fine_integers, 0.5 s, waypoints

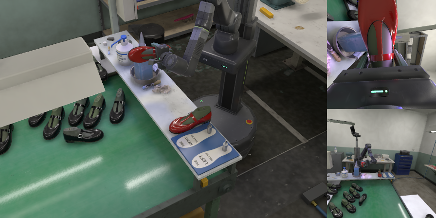R 548 -169 233, -43 -86 -26, -19 -19 96, 65. Base. Camera 1737 716 1243, -59 -42 -69, -57 82 -1
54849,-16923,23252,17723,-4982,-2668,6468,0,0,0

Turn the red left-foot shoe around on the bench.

54961,-17004,23339,17713,-5007,-2639,5472,-41,-48,2
